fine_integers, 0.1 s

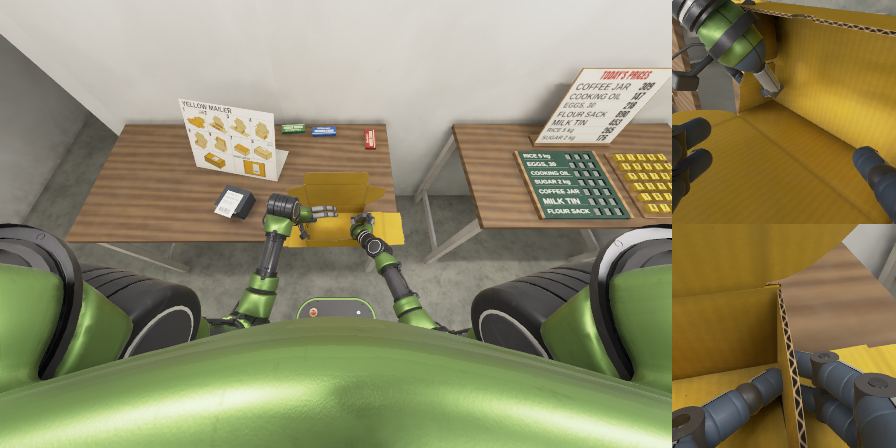R 519 -120 29, 83 -17 -54, -14 -98 10, 0, tips 0 -7 141, 12 7 145, -12 6 143. L 460 50 146, 30 -68 -68, 4 72 -70, 96, tips 0 57 147, 12 -57 147, -12 -57 147. Base. Head 0 66. Camera 87 1 910, 41 0 -91, 0 -100 0
51888,-12018,2863,26235,-1213,14249,0,0,-696,14150,1152,679,14489,-1151,648,14298,46029,4997,14615,-1119,26341,-10811,9630,0,5656,14674,1152,-5693,14738,-1151,-5676,14747,0,0,0,7,11516

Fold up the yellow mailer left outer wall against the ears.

51650,-12004,1651,26203,-1156,14229,0,0,1280,12985,1151,-1391,13498,-1151,-722,13613,45917,6641,15228,-440,26957,-6905,10289,0,5995,14568,1152,-5892,14658,-1152,-5899,14642,3,-13,-2,1,11514
